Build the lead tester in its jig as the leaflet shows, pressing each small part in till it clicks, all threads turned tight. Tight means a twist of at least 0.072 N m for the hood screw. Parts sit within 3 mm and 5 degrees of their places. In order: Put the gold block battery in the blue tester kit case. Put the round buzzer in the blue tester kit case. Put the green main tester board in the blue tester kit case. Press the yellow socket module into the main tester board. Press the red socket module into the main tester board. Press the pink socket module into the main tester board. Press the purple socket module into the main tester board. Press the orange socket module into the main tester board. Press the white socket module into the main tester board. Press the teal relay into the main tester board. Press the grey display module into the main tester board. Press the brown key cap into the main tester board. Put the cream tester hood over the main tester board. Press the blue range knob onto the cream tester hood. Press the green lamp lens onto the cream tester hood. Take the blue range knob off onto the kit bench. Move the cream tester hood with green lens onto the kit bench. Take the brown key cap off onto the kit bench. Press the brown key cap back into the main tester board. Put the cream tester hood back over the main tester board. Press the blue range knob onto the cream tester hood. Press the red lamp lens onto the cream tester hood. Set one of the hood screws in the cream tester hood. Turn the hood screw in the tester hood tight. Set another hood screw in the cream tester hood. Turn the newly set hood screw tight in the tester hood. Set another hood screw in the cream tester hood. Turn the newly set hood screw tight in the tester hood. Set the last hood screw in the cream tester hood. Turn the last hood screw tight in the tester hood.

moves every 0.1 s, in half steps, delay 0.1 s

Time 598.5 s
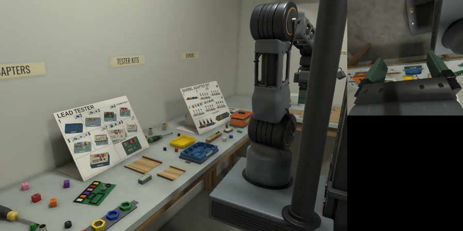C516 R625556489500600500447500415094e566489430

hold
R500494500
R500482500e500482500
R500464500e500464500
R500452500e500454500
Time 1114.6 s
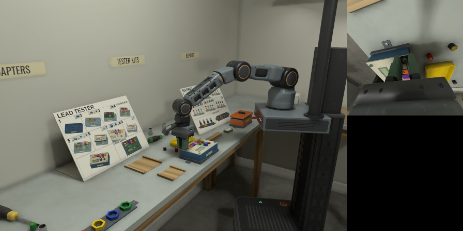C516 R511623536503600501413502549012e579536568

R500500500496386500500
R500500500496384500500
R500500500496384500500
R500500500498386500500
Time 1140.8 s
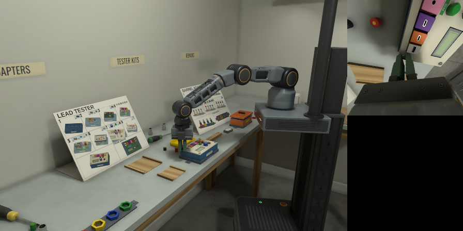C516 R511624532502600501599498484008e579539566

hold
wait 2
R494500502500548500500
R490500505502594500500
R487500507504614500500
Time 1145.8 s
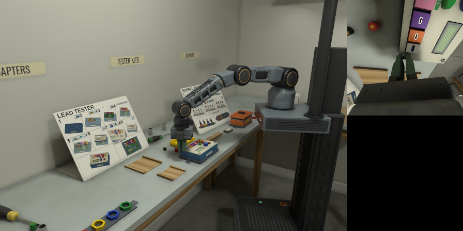C516 R511624532502600500598498482008e579540566

hold
R500500500500500500500
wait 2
R496500504500548500500
R490500505502596500500
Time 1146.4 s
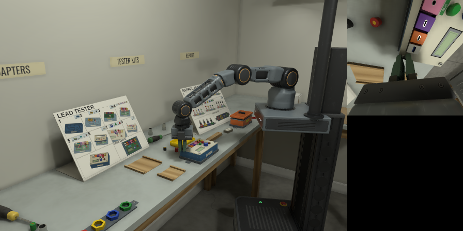C516 R510624532502600500592498461007e579540566

R489500509504614500500
R489500509504614500500
R491500511502614500500
R493500513502616500510
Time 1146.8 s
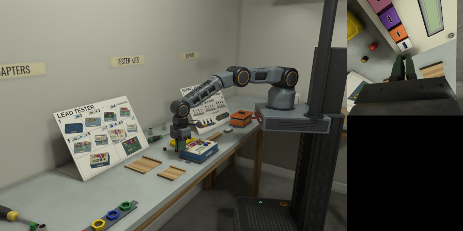C516 R508624534503600500542499409007e578542567

R497500516504616500505
R499500514504608500500
R499500510502568500500
R500500498500484500500
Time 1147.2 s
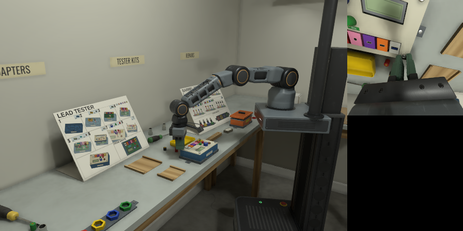C516 R508624537503600500474501403014e577541569

hold
hold
hold
hold
R500500496498472500500
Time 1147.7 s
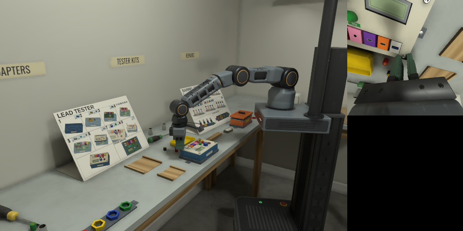C516 R508624536503600500489501401012e578541568

R500500494498446500500
R501500492498434500500
R503500492498438500488
R502500494500462500500
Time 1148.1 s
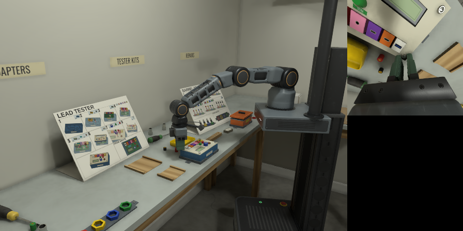C516 R508624535503600500526499403012e578542568

R500500498500486500500
hold
hold
hold
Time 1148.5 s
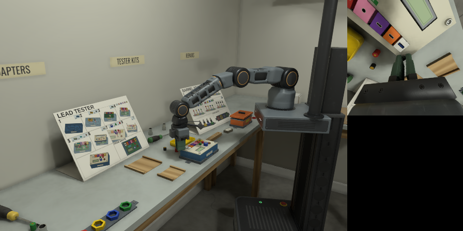C516 R508624534503600500537499407007e578543567

R500500502500506500500
R500500504500528500500
R497500508502552500500
R499500508502562500500
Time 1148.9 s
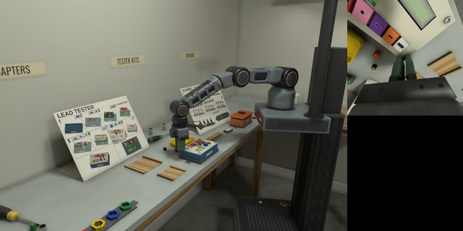C516 R508624535503600500519500402007e578542568

R499500508502558500500
R500500506502546500500
R500500504502534500500
R500500504500522500500
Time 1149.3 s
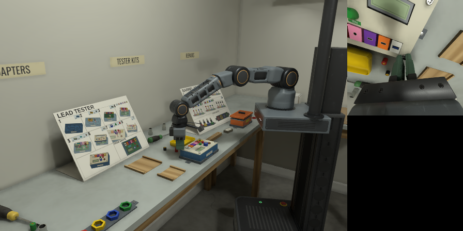C516 R508624536503600500484501401008e578541568

R500500502500514500500
hold
hold
R500500500500500500510
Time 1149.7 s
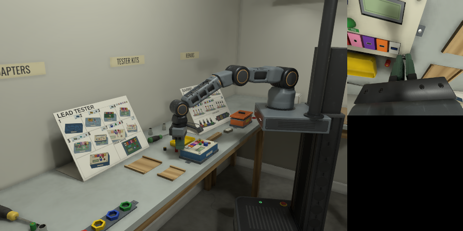C516 R508624536503600500478501402008e577541568

R500500500500500500506
hold
hold
hold
hold
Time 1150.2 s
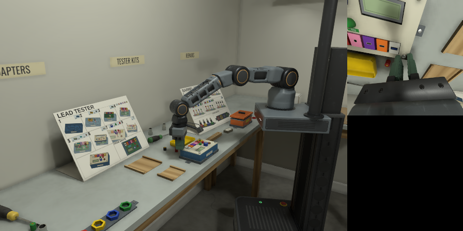C516 R508624536503600500478501402014e577541568

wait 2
R504472502
R510442505
R525418510
R543416517
